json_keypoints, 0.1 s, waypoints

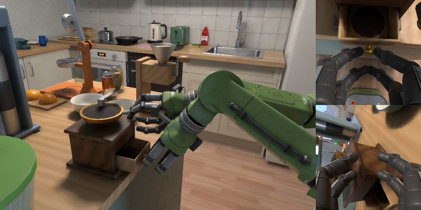R 619 -23 99, 89 22 -39, -27 -44 -86, 30, tips 18 -23 146, 18 23 146, -18 23 146, -18 -29 147. L 528 52 31, 55 -1 -83, 6 -100 5, 15, tips 19 15 146, 18 -16 146, -18 -5 145, -18 4 145. Camera 322 493 393, 38 -84 -39, -91 -42 2
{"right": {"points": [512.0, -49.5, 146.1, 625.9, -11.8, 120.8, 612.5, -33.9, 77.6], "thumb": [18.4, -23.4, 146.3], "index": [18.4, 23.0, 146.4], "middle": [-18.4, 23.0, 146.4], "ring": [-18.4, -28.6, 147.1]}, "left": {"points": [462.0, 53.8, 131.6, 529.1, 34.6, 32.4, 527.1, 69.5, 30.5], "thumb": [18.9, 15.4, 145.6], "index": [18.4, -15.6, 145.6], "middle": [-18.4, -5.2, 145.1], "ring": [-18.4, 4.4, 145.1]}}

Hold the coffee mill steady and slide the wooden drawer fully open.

{"right": {"points": [510.2, -49.3, 131.0, 623.1, -12.7, 100.1, 608.0, -36.3, 58.2], "thumb": [18.4, -23.3, 146.3], "index": [18.4, 23.3, 146.5], "middle": [-18.4, 23.3, 146.5], "ring": [-18.4, 12.7, 128.9]}, "left": {"points": [438.5, 51.5, 129.9, 504.7, 39.6, 30.0, 503.6, 59.6, 28.9], "thumb": [18.7, -7.8, 133.8], "index": [18.4, 18.3, 126.8], "middle": [-18.4, 26.6, 123.9], "ring": [-18.4, -27.6, 123.0]}}
